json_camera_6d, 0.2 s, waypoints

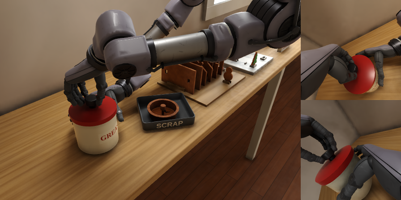R -158 55 696, -6 77 -64, -100 -3 5, 96, tips 15 -25 117, 27 118 116, 5 120 117, -17 119 114, -42 114 95. L -154 -3 634, 1 83 56, 90 24 -36, 27, tips 15 -26 124, 22 -69 125, 5 -69 125, -12 -63 121, -32 -64 109. Base. Camera 1321, -1 -83 -56
{"right": {"position": [-0.158, 0.055, 0.696], "rotation": [-0.019, -0.641, -0.767, -0.998, -0.031, 0.051], "gripper": 0.096, "thumb": [0.015, -0.025, 0.117], "index": [0.027, 0.118, 0.116], "middle": [0.005, 0.120, 0.117], "ring": [-0.017, 0.119, 0.114], "little": [-0.042, 0.114, 0.095]}, "left": {"position": [-0.154, -0.003, 0.634], "rotation": [0.434, -0.510, 0.742, 0.901, 0.241, -0.362], "gripper": 0.027, "thumb": [0.015, -0.026, 0.124], "index": [0.022, -0.069, 0.125], "middle": [0.005, -0.069, 0.125], "ring": [-0.012, -0.063, 0.121], "little": [-0.032, -0.064, 0.109]}, "base": [0.000, 0.000, 0.000]}

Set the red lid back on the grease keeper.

{"right": {"position": [-0.158, 0.055, 0.696], "rotation": [-0.020, -0.641, -0.767, -0.998, -0.031, 0.051], "gripper": 0.096, "thumb": [0.015, -0.026, 0.117], "index": [0.027, 0.118, 0.116], "middle": [0.005, 0.120, 0.117], "ring": [-0.017, 0.119, 0.113], "little": [-0.042, 0.114, 0.094]}, "left": {"position": [-0.154, -0.003, 0.634], "rotation": [0.619, -0.440, 0.650, 0.785, 0.341, -0.517], "gripper": 0.012, "thumb": [0.018, -0.046, 0.118], "index": [0.021, -0.056, 0.121], "middle": [0.005, -0.060, 0.123], "ring": [-0.013, -0.063, 0.122], "little": [-0.032, -0.064, 0.109]}, "base": [0.000, 0.000, 0.000]}
